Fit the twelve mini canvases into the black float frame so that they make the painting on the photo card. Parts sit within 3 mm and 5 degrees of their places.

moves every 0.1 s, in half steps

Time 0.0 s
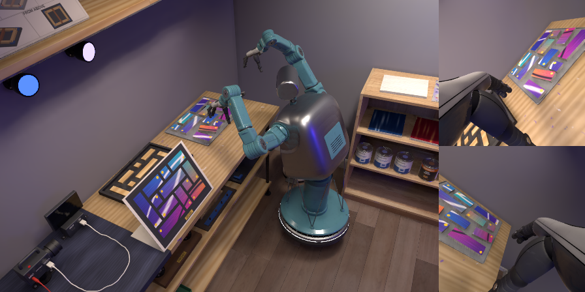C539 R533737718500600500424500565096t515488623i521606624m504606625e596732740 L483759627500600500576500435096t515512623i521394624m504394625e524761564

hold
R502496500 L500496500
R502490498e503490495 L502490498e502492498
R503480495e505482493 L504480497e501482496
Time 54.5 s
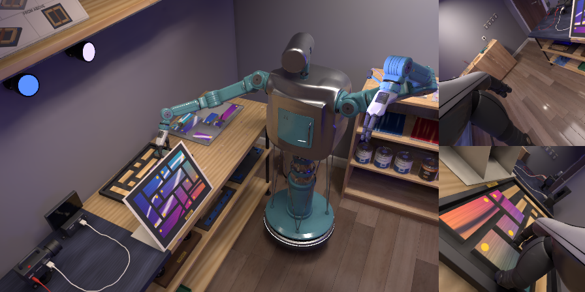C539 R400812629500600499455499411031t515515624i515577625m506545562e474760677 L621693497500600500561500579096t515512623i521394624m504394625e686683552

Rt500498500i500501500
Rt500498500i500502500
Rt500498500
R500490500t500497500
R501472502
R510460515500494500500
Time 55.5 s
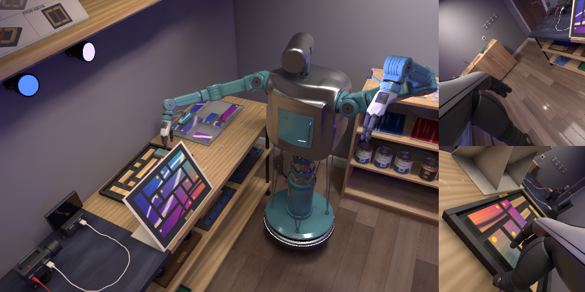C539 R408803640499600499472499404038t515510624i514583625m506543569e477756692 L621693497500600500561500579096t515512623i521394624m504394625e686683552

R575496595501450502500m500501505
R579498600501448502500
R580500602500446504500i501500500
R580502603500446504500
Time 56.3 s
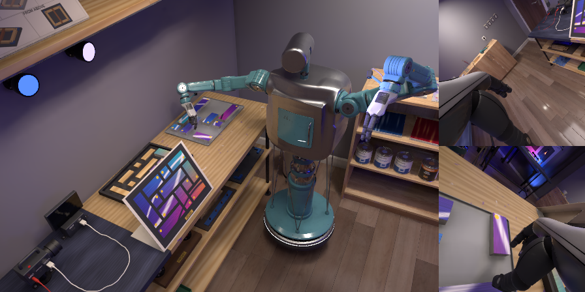C539 R440803682492600495546499411040t515509624i515584625m506544574e497758715 L621693497500600500561500579096t515512623i521394624m504394625e686683552

R581502605501446502500e544460551
R576504599500448500500e544470540
R568508589498454501500e542488528
R556514575498462501500
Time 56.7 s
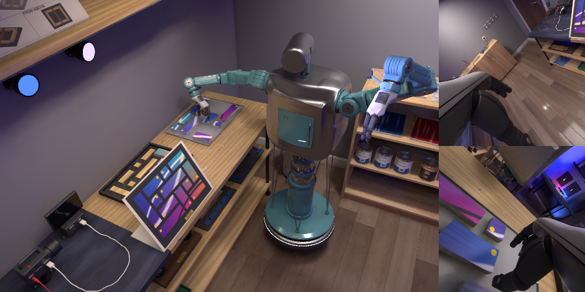C539 R455803702492599492575500434040t515509624i515584625m506544574e507753724 L621693497500600500561500579096t515512623i521394624m504394625e686683552

R545520559498470501500
R532524541500480500500
R515524522
R506516509502496499500
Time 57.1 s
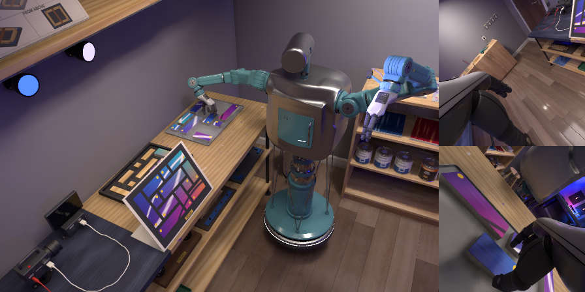C539 R462807711493599490584500446040t515509624i515584625m506544574e511753726 L621693497500600500561500579096t515512623i521394624m504394625e686683552

R501508502500498500500
hold
R500500500
hold
R502502499
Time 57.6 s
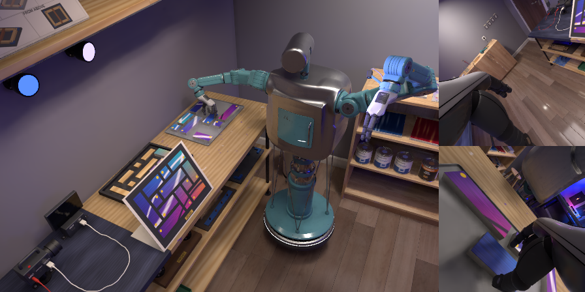C539 R462808712493599490585500447040t515509624i515584625m506544574e511754726 L621693497500600500561500579096t515512623i521394624m504394625e686683552

R501510497
R501518497
R501522497
R500522500t500503500i500497500
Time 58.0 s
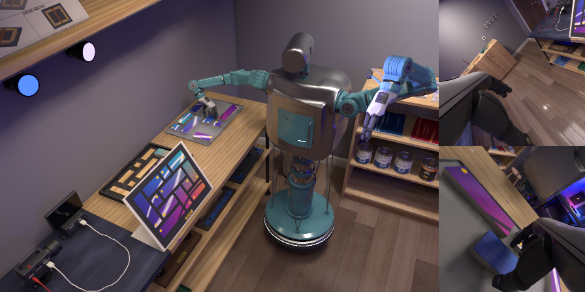C539 R463812711493599490585500447040t515509624i515584625m506544574e511755726 L621693497500600500561500579096t515512623i521394624m504394625e686683552

R500516500t500509500i500491500
R500510500t500502500i500498500
Rt500506500i500495500m500500499
R500502500t501511499i501489499m500500497
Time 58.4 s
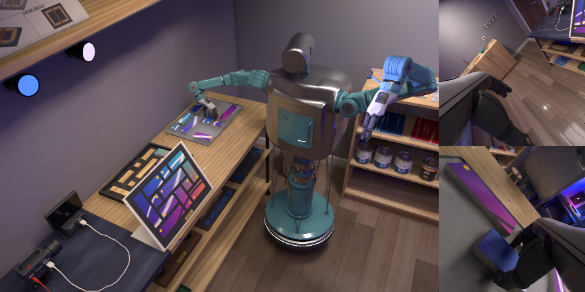C539 R463814711493599490585500447031t515515624i515578625m506544573e511755725 L621693497500600500561500579096t515512623i521394624m504394625e686683552

Rt501517498i501484498
R500496500m500500497
R500480500t501517497i501484497m500500497
R499462498500502500500m500500497
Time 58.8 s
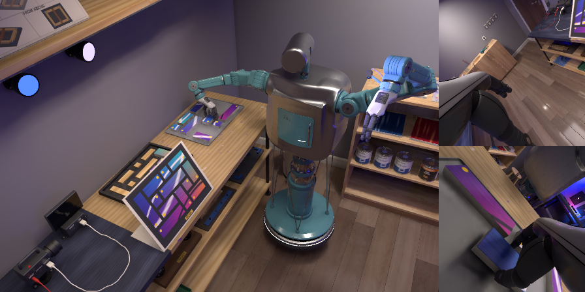C539 R462811711493599490585500447028t515517624i515576625m506544569e511755725 L621693497500600500561500579096t515512623i521394624m504394625e686683552

R496448495500512500500i502483497m500500497
R494444490499524498500m500500497
R488456481499542498500e513498506
R482472473500558500500m500500497e519508505
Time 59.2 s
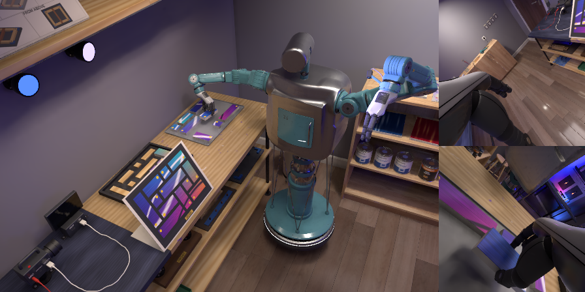C539 R460801708492599492570500429028t515517624i516576626m506544566e513754727 L621693497500600500561500579096t515512623i521394624m504394625e686683552

R478484468500568500500e527520502
R475490465500572500500e530524501
R472492464500574500500m500501498
R471494464500574500500
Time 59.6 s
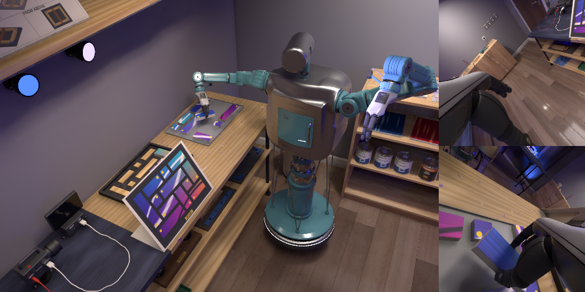C539 R455799701489599498525501403028t515517624i516576626m506545563e519758727 L621693497500600500561500579096t515512623i521394624m504394625e686683552

R470496463498576501500
R467498461498576501500
R465498462498574501500
R463500461501574502500
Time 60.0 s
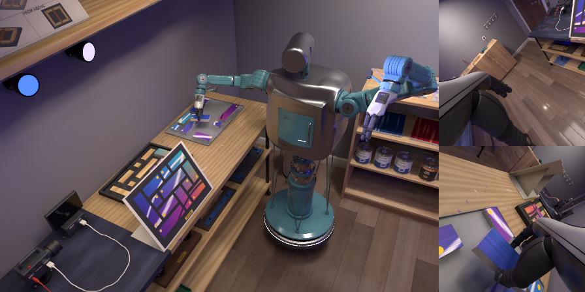C539 R449799694489599503478500403028t515517624i516576626m506545563e525763726 L621693497500600500561500579096t515512623i521394624m504394625e686683552

R462500459501574502500
R459500458501574502500
R458500461500568500500
R462500466498558501500
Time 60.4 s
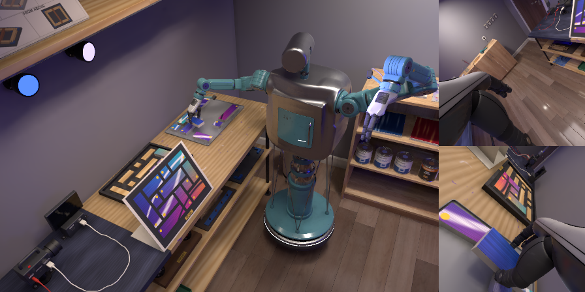C539 R440799685493599509428501431028t515517624i516576626m506545563e524766724 L621693497500600500561500579096t515512623i521394624m504394625e686683552

R467500472499548503500
R473500476501538502500
R481500484500526500500
R487500490500516500500
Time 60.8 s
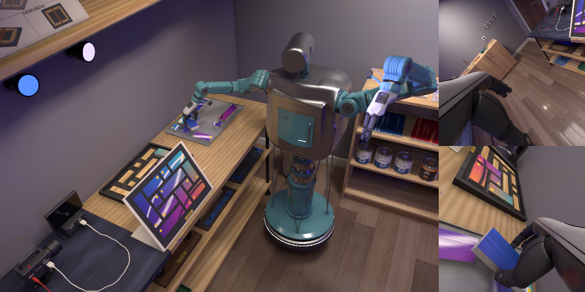C539 R435799681495599510413500450028t515517624i516576626m506545563e519768722 L621693497500600500561500579096t515512623i521394624m504394625e686683552

Re494496502
hold
hold
hold
hold
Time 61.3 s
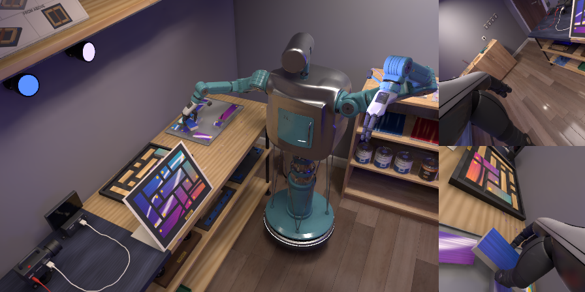C539 R434799680494599511412500452028t515517624i516576626m506545563e519768722 L621693497500600500561500579096t515512623i521394624m504394625e686683552

B503500500
B512502500
B524504500
B536505500
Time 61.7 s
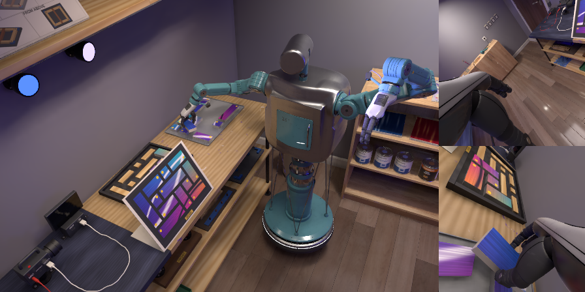C539 R431799675494599511412500452028t515517624i516576626m506545563e516768717 L618693491500600499561501579096t515512623i521394624m504394625e683683547

B545506500
B553507500
B559508500
B562509500
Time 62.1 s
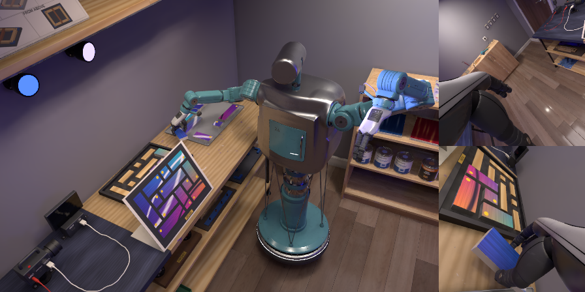C539 R419799653494599511412500452028t515517624i516576626m506545563e505768697 L606693470500600500561500579096t515512623i521394624m504394625e672683527

B563509500
B562509500
B558508500
B552507500
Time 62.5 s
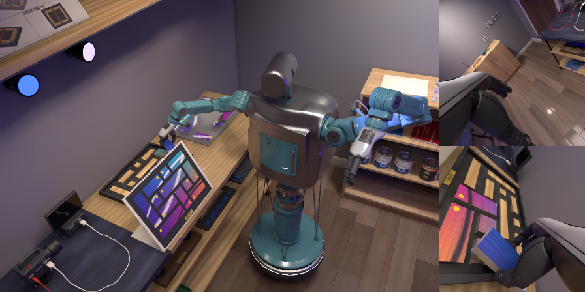C539 R405799629495599511412500452028t515517624i516576626m506545563e491768673 L592693446500600500561500579096t515512623i521394624m504394625e658683503

B544506500
B535505500
B525504500
B513502500
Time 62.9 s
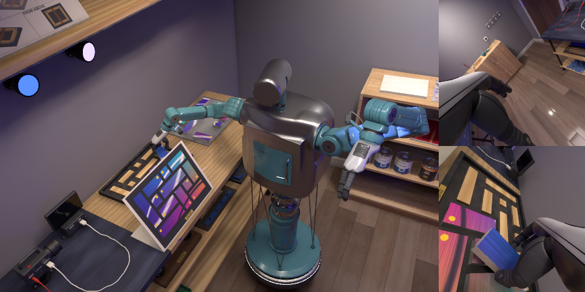C539 R398799617495599511412501452028t515517624i516576626m506545563e483768659 L585693433500600500561500579096t515512623i521394624m504394625e650683489

hold
hold
hold
hold
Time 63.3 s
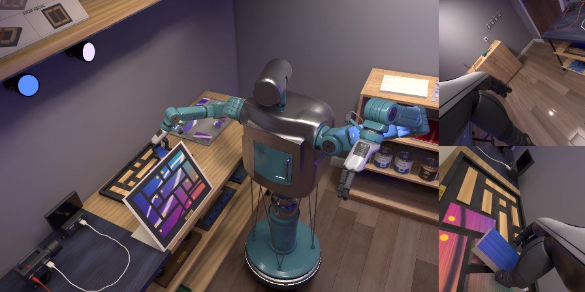C539 R398799617494599511412500452028t515517624i516576626m506545563e482768658 L585693434500600500561500579096t515512623i521394624m504394625e650683488

hold
hold
hold
R494500496500510500500
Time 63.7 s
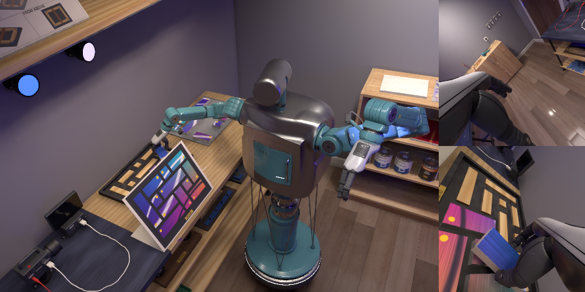C539 R398799617495599511412500452028t515517624i516576626m506545563e482768658 L585693434500600500561500579096t515512623i521394624m504394625e649683488

R485500491500520500500
R475500482500530500500
R465500473500538500500
R451500464500550500500
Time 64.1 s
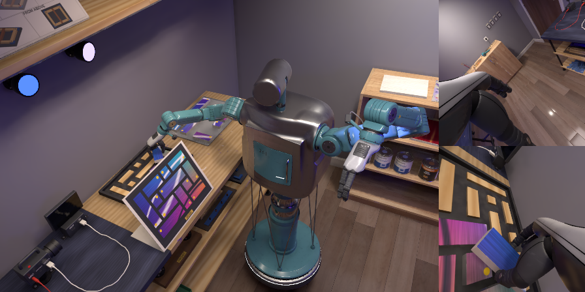C539 R392799613498599512403501475028t515517624i516576626m506545563e476768655 L585693434500600500561500579096t515512623i521394624m504394625e649683488

R439500456500558500500
R425500448501562502500
R415500444501562502500
R418498451501552502500
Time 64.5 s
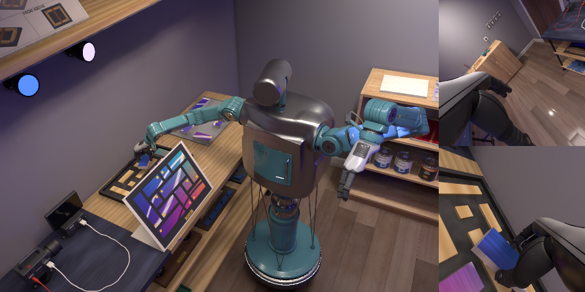C539 R376799602503599512402501519028t515517624i516576626m506545563e455764643 L585693434500600500561500579096t515512623i521394624m504394625e649683488

R426498461501538502500e422456434
R435500466501528502500e441472433
R433502467498526501500e451494416
R424510462498522501500
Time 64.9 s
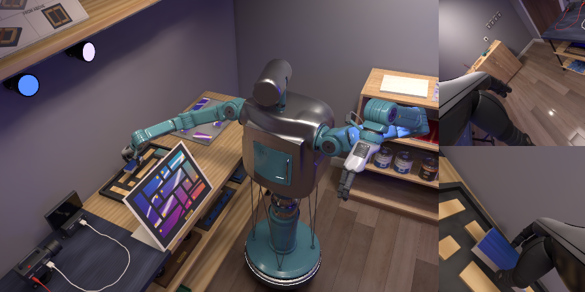C539 R362799595506599511409500541028t515517624i516576626m506545563e441758627 L585693434500600500561500579096t515512623i521394624m504394625e649683488

R423520458498516501500
R442532463499508503500
R464540476501504502500
R484538487
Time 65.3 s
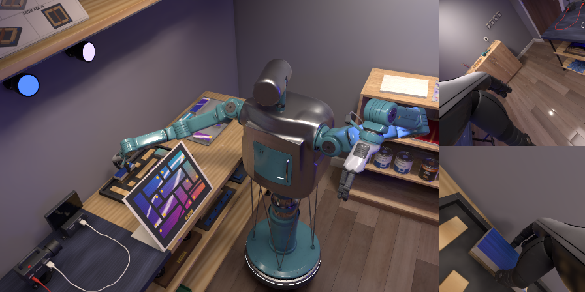C539 R351805590506599511412500547028t515517624i516576626m506545563e436759607 L585693434500600500561500579096t515512623i521394624m504394625e649683488

R497528493
R500516496
R501506497498498501500
hold
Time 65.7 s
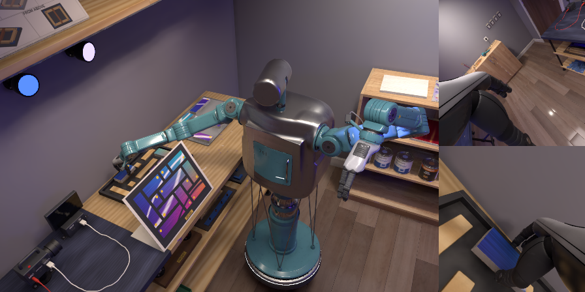C539 R351808589506599511412500547028t515517624i516576626m506545563e436760605 L585693434500600500561500579096t515512623i521394624m504394625e649683488

hold
hold
R500504500
R500508500501500502500
R502512499
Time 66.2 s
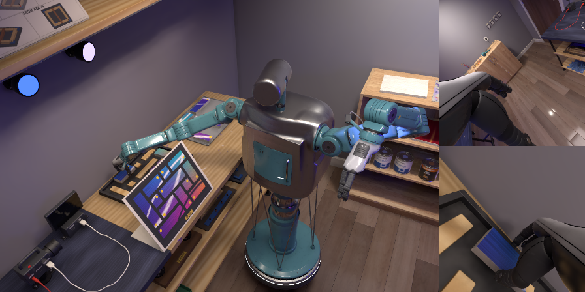C539 R351809589505599511411500547028t515517624i516576626m506545563e436760605 L585693434500600500561500579096t515512623i521394624m504394625e649683488

R501512497501500502500
R499512498
R500512500
R500510500
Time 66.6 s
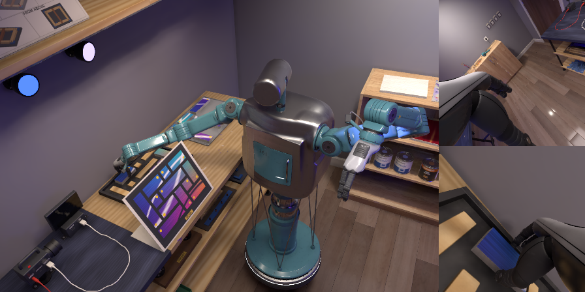C539 R351812589504599511411499547028t515517624i516576626m506545563e437761605 L585693434500600500561500579096t515512623i521394624m504394625e649683488

R500510500
R500508500
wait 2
R500504500t501514498i501485497
Rt500506499i500493499
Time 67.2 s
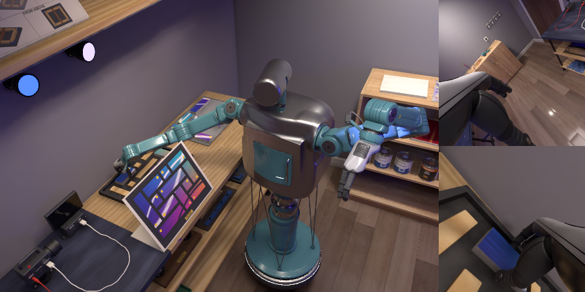C539 R351813589504599511411499547029t515517624i515577625m506545563e437761605 L585693434500600500561500579096t515512623i521394624m504394625e649683488

Rt500499500i500501500
hold
Rt500499500i500502500
Rt500498500
Ri500501500
R500488500
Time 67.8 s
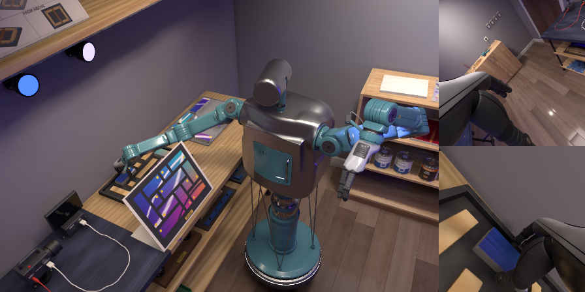C539 R351813589504599511411499547033t514514624i515579625m506545563e437761604 L585693434500600500561500579096t515512623i521394624m504394625e649683488

R501470502
R507460519498500501500m500500501
R520460539494500502500i500501500m500499505
R530468559491502504500t501495500i500505500m500498507e519484600
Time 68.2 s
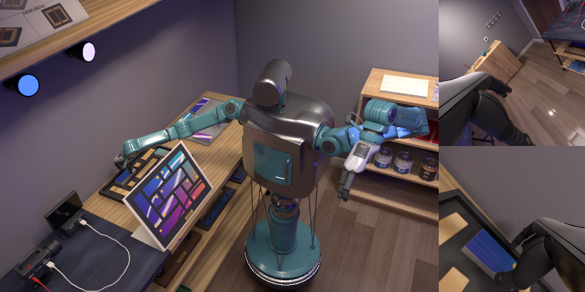C539 R353806593503599510412498547033t514514624i515580625m506545564e438760612 L585693433500600500561500579096t515512623i521394624m504394625e649683488

R536482568489502504500m500498508e525474611
R538490569491500504500m500500506e535478602
R540496568491500504500t500499500m500501504e546498587
R541498570489500504500e553516573
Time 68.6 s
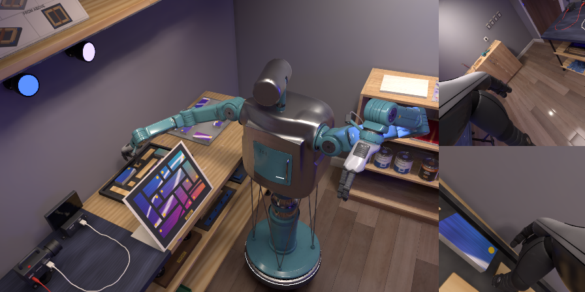C539 R360803606499600503412498547039t515509624i515584625m506543573e445757634 L585693434500600500561500579096t515512623i521394624m504394625e649683488

R541500574488500503500e560526564
R546500587489500504500m500500501
R555500605485502506500
R562500617484502509500
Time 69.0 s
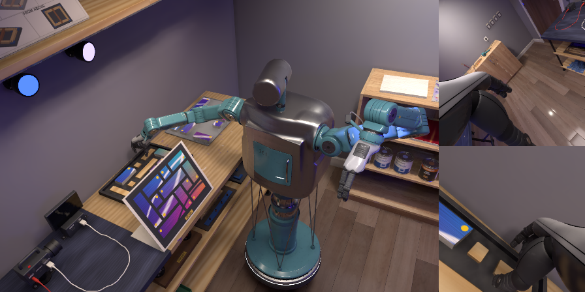C539 R370803624496600493412500547039t515509624i515584625m506544574e460765647 L585693434500600500561500579096t515512623i521394624m504394625e649684488

R565500623484502509500
R566500620486502508500e599524538
R565502618484502509500e593514532
R565502618484502509500
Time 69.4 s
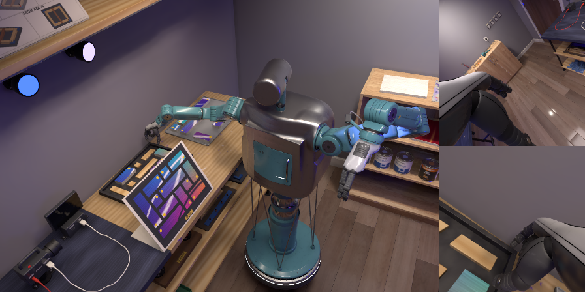C539 R383803649489598481412499548039t515509624i515584625m506544574e482771656 L585693434500600500561500579096t515512623i521394624m504394625e650683488

R565502618484502509500
R565502618484502509500
R565504618483502507500
R560506612485502506500
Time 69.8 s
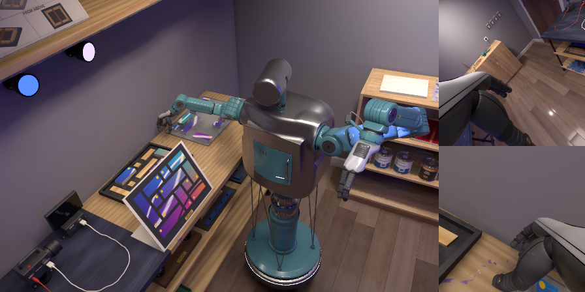C539 R397803674483594469413500549039t515509624i515584625m506544574e496771659 L585693434500600500561500579096t515512623i521394624m504394625e650683488

R555508599486500508500
R546514581490500506500
R534522562493502505500
R521524541494502502500
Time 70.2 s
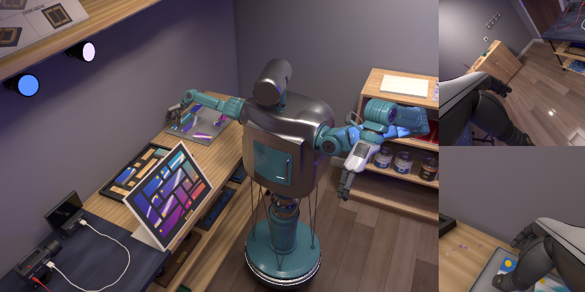C539 R406806691478590462413500549039t515509624i515584625m506544574e499769660 L585693434500600500561500579096t515512623i521394624m504394625e650683488

R511522522
R505516507500500500500
hold
hold
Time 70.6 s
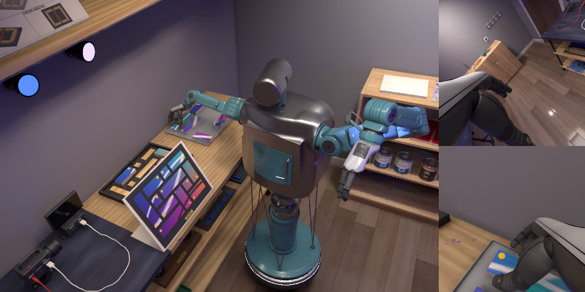C539 R408809694478589461413500549039t515509624i515584625m506544574e498770660 L585693434500600500561500579096t515512623i521394624m504394625e650683488

R500500500
R500508500
R502516499
R502520499
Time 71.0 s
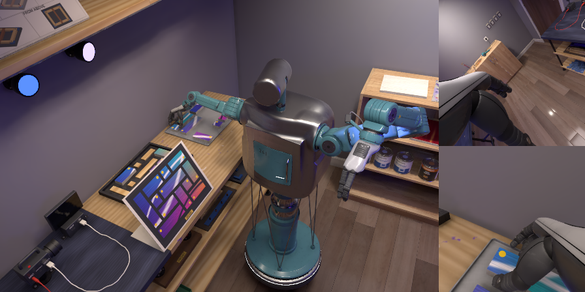C539 R408811694478589461413500549039t515509624i515584625m506544574e498771660 L585693434500600500561500579096t515512623i521394624m504394625e650683488

R500522500500498500500t500503500i500497500
R500518500t500508500i500492500
R500512500t500501500i500499500
Rt500506500i500494500m500500499
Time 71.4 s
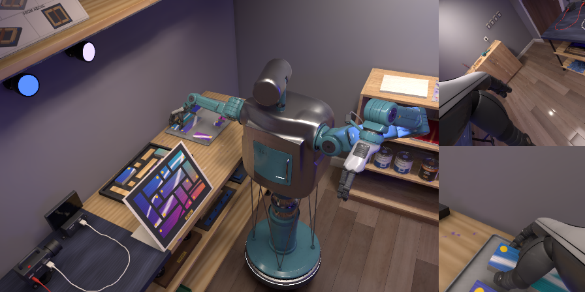C539 R408814694478589460413500549033t515514624i515580626m506544574e497772659 L585693434500600500561500579096t515512623i521394624m504394625e650683488

Rt500502500m500500501
Rt500504500i500495500m500500501
R500498500t500502500
R500482500t501508499i501492499m500500498
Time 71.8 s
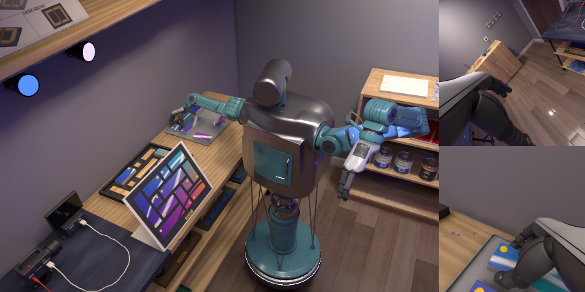C539 R408814694478589460413500549030t515515624i515577626m506544575e497772659 L585693434500600500561500579096t515512623i521394624m504394625e650683488

R499464498t501514498i501486498m500500497
R495446493t501516497i501485497m500500497
R489438483t501517497i502483497m500500497
R472446453i502483497m500500497
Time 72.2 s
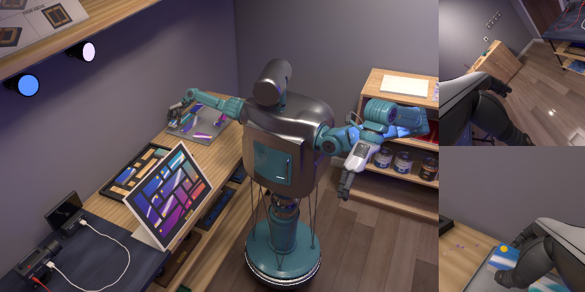C539 R406803691478589461413500549028t515517624i515576625m506544571e499769661 L585693434500600500561500579096t515512623i521394624m504394625e650683488

R456462423m500500497
R445480401m500500497
R440490393498498501500
R438496389m500500497
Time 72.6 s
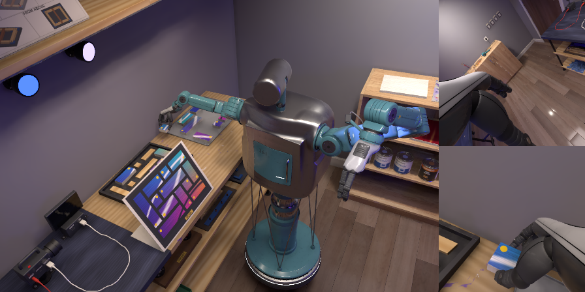C539 R395799670478589460412500548028t515517624i515576625m506544567e496771659 L585693434500600500561500579096t515512623i521394624m504394625e650683488

R437500387
R437500387501498502500m500500497
R437500387
R438500389500498500500
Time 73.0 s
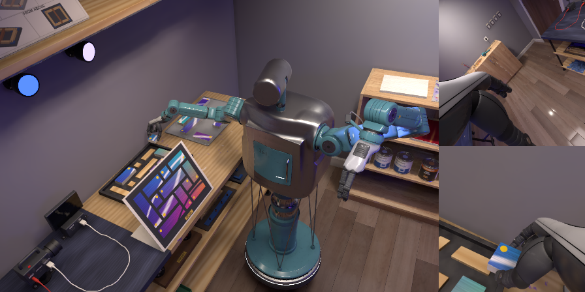C539 R382799646478589460412500548028t515517624i515576625m506544564e487774655 L585693434500600500561500579096t515512623i521394624m504394625e650683488

R438500389m500501498
R438500389
R439502391
R444508399500498500500
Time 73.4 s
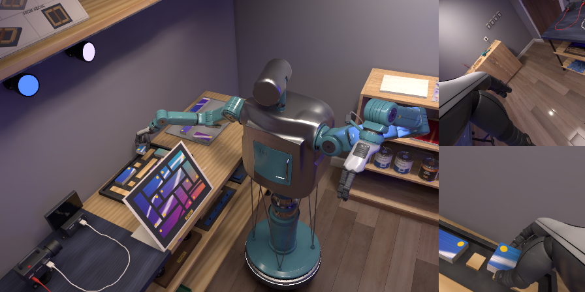C539 R369799623479589460412500547029t515517624i515576625m506545563e472774648 L585693434500600500561500579096t515512623i521394624m504394625e649683488

R452516414e447494470
R467528440e467498477
R482538466
R492536486
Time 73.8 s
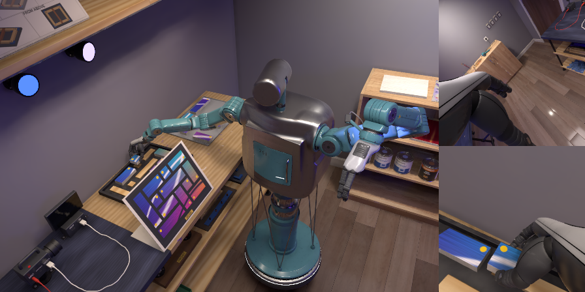C539 R363806612479589460411500547029t515517624i515576625m506545563e464774642 L585693434500600500561500579096t515512623i521394624m504394625e649683488

R499528496
R500514500
hold
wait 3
R500502500
